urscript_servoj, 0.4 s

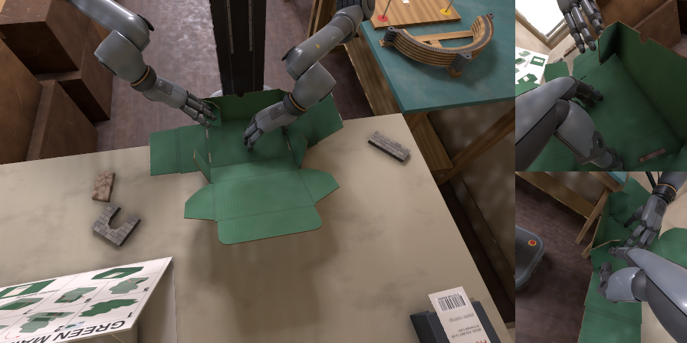R joints 9 77 -27 125 85 -60 -38, 427 -260 866, -4 -15 -99, 25 96 -16, 48, tips 35 81 93, 33 139 101, 6 153 101, -22 144 98. L joints 29 22 -40 94 60 -70 -40, 516 -17 817, 1 -3 -100, -7 100 -3, 94, tips 17 8 123, 29 -102 125, 6 -103 125, -18 -103 121. Torso joints 677. Base. Camera 986 -140 1520, -45 9 -89, 19 98 1
servoj([0.1488, 1.3381, -0.4777, 2.1822, 1.4867, -1.0386, -0.6602]) # right
rq_move(127) # right
set_thumb([0.035, 0.081, 0.093]) # right
set_index([0.033, 0.139, 0.101]) # right
set_middle([0.006, 0.153, 0.101]) # right
set_ring([-0.022, 0.144, 0.098]) # right
servoj([0.5050, 0.3826, -0.6918, 1.6473, 1.0450, -1.2274, -0.7014]) # left
rq_move(6) # left
set_thumb([0.017, 0.008, 0.123]) # left
set_index([0.029, -0.102, 0.125]) # left
set_middle([0.006, -0.103, 0.125]) # left
set_ring([-0.018, -0.103, 0.121]) # left
set_torso([0.677])
set_base([0.000, 0.000, 0.0000])

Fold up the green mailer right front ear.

servoj([0.0310, 1.4108, -0.3842, 2.1644, 1.5769, -0.9555, -0.7423]) # right
set_index([0.033, 0.141, 0.098]) # right
set_ring([-0.022, 0.146, 0.095]) # right
servoj([0.5102, 0.3765, -0.7042, 1.6237, 1.0389, -1.2315, -0.6990]) # left
rq_move(45) # left
set_thumb([0.018, 0.005, 0.123]) # left
set_index([0.029, -0.103, 0.124]) # left
set_middle([0.006, -0.102, 0.126]) # left
set_ring([-0.017, -0.103, 0.121]) # left
set_base([0.000, 0.000, -0.0004])
